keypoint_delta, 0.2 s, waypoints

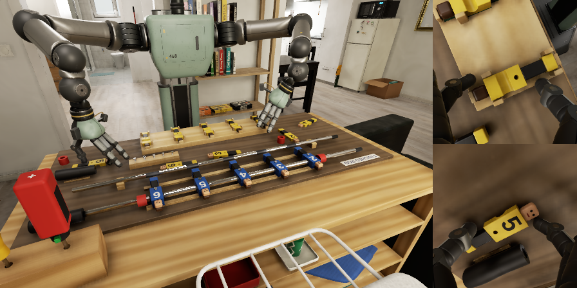R -400 393 635, 0 100 -1, 99 0 -14, 71, tips 0 -45 145, 23 94 136, 0 43 147, -23 94 137. L 191 372 908, -50 87 7, 14 0 99, 75, tips 0 48 145, 23 -92 138, 0 -44 147, -23 -95 135. Base. Camera 424, -1 47 88, 100 2 0

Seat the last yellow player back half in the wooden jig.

R501480499494499503502501501t500499500i500507495m500502500r500504497 L500480500501500504499500496t500501500i500490492m500498500r500495496 B500500500
